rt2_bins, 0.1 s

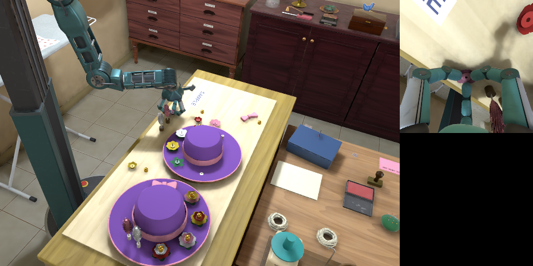R 439 40 15, 0 0 -100, -31 -95 0, 20, tips 0 -18 136, 15 9 137, -16 9 136. Base. Camera 351 -1162 1001, 13 72 -68, 99 -13 5

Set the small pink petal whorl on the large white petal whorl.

0 128 128 128 128 128 128 221 128 128 128 128 128 128 128 128 128 128 128 128
